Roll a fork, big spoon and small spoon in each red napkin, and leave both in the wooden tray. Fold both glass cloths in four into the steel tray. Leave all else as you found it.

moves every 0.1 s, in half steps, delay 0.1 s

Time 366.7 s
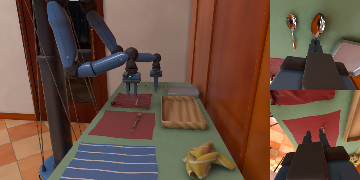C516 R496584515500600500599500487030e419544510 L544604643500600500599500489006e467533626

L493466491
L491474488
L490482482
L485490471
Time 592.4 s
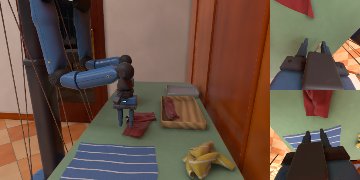C516 R491593444500600500599500487034e415544469 L488596532500600501401500488046e423545577

R498502531 L516496400497486501500
R498502531 L514496405497486501500
R500502532 L514498412498488499500
R500500530 L514498418498488499500
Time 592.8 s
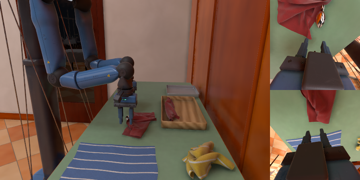C516 R490593451500600500599500487034e414544470 L491596513500600501402500479046e432543569

R500500525 L513498426498490499500
R498502523 L512498436498492499506
R500502519 L507498450500492500500
R499500515 L505498461
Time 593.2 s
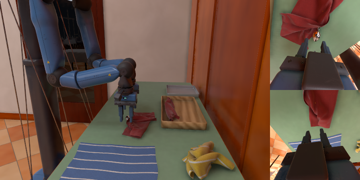C516 R490594457500600500599500487034e413545471 L493596496500600501404500471050e441539556

R499500508 L503498478498498499500
hold
hold
hold
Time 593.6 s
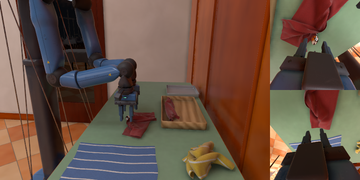C516 R490594458500600500599500487034e412545471 L494595494500600500405500470052e442539554

hold
L500500500
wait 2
R499508502 L499506504
R499520502500500500496 L497514509
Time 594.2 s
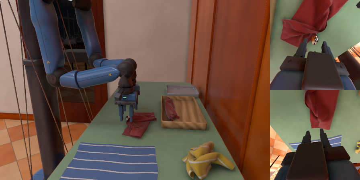C516 R490594458500600500599500487034e412545471 L494596494500600500405500470052e441539555

R499528502 L495522513500502500500
R501532503 L495526513
R501534503 L495528515
R499536502500500500497 L495528513500502500497
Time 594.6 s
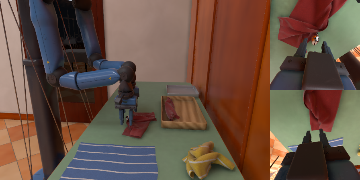C516 R490601458500600500599500487030e412545471 L493601496500600500404500471052e440540557

R499534504 L495526509
R501530503 L495526507
R500524500 L499524504
R500522500 L500522500
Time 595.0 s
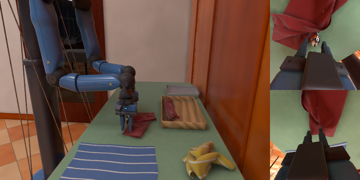C516 R491608459499600500599501487027e412545471 L492607498500600500404500472049e439540558

R500520500 L500520500
R500514500 L500518500
hold
R497506501 L500502500
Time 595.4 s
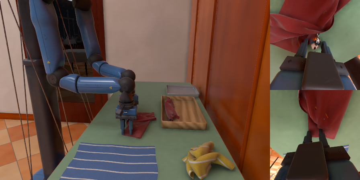C516 R491611458500600500599500487027e412545471 L492611498500600500404500472049e440540557

hold
hold
R498506499500500500492 L500500500500500500492
hold
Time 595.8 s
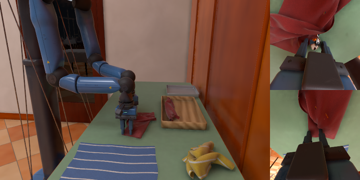C516 R491611458500600500599500487027e412545471 L492611498500600500404500472049e440540557

hold
L500500500500500500492
R497506501501500503494
L500500500500500500492
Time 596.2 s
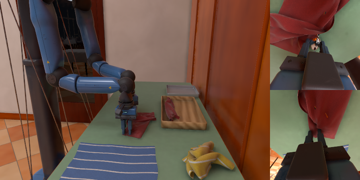C516 R491611459500600500599499487014e412545471 L492611499500600500404500472038e439540558

hold
hold
R497506501500500500494
hold
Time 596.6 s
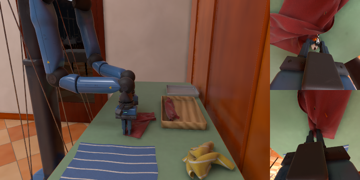C516 R491611459501600499599499487007e412545471 L492611499500600500404500472038e439540558

R496506501501500503497
hold
R496506499501500503497
hold
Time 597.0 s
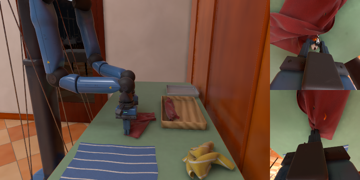C516 R491611459501600500599499487002e412545471 L492611499500600500404500472038e439540558

hold
L499498502
L497498508
L497498514
L497498516
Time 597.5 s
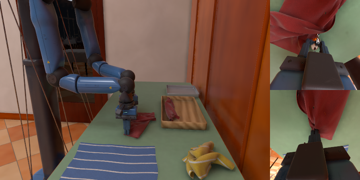C516 R491611459500600500599500487002e412545471 L491611500500600500404500472038e438541559

L495498515
L494498517
L496500518
L495500520
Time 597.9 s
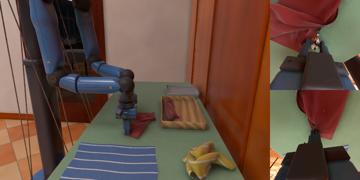C516 R491611459500600500599500487002e412545471 L490611504500600500404500472038e436542562

L493500521
L493500521500502500500
L491500525
L491500525502502501500
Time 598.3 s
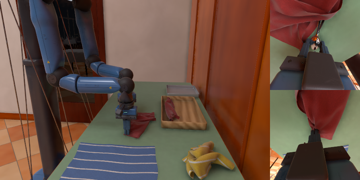C516 R491611459500600500599500487002e412545471 L489611509500600500404500472038e433543566

L493500525
L493500525500502500500
L493500525500504500500
L493500525
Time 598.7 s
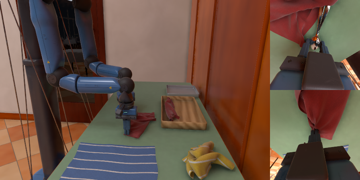C516 R491611459500600500599500487002e412545471 L487611514500600500404500474038e430544569

L495500526500502500500
L497500527500504500500
L499500527500506500500
L498500529502506501500
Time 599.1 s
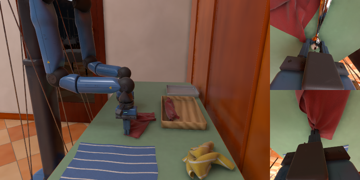C516 R491611459500600500599500487002e412545471 L486611520500600500403500476038e427544573

L500500530502508501500
L500502530500510500500
L500502530500510500500
L501500528500508500500
